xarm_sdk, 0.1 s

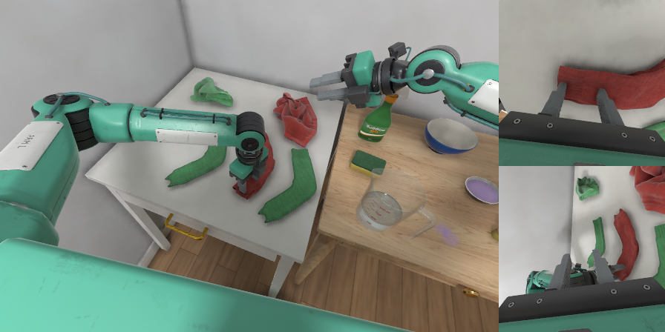R 628 -45 1050, 30 81 -50, 16 -56 -81, 34. L 511 98 787, 0 1 -100, 89 -45 0, 50. Base. Head 12 52. Camera 129 15 1373, 60 13 -79, 21 -98 0
right.set_servo_cartesian([627.5, -44.9, 1050.1, -121.8, -17.0, -9.7])
right.set_gripper_position(264)
left.set_servo_cartesian([510.8, 98.0, 787.4, -179.7, -0.3, 63.2])
left.set_gripper_position(383)
base.move(0.0, 0.0, 0.0)
head.move(12.0, 52.1)

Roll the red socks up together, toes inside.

right.set_servo_cartesian([627.5, -44.9, 1050.0, -121.8, -17.0, -9.7])
left.set_servo_cartesian([510.7, 97.5, 785.1, -179.7, -0.3, 63.1])
